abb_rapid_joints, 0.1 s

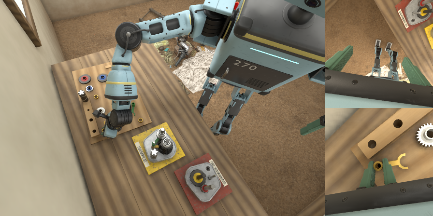R joints 102 58 -121 80 -122 60 114, 511 -557 791, 16 -47 -87, -95 -31 0, 17. L joints 119 40 -66 113 110 -114 79, 394 177 1181, 0 0 -100, 0 -100 0, 110. Torso joints 460. Base. Camera 724 -252 1624, -47 -9 -88, -34 93 9
T_ROB_R: MoveAbsJ [102.4,58.0,-121.0,79.6,-122.2,59.7,113.6], vmax, fine, tool0;
T_ROB_R: g_MoveTo 17.2;
T_ROB_L: MoveAbsJ [119.5,39.6,-66.3,112.6,109.7,-114.0,78.9], vmax, fine, tool0;
T_ROB_L: g_MoveTo 110.0;
Set_torso [459.7];
Set_base [0.0,0.0,0.0];

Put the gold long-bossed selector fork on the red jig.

T_ROB_R: MoveAbsJ [102.8,58.2,-120.9,80.1,-122.2,60.2,113.5], vmax, fine, tool0;
T_ROB_R: g_MoveTo 0.2;
Set_base [-0.1,0.1,0.0];
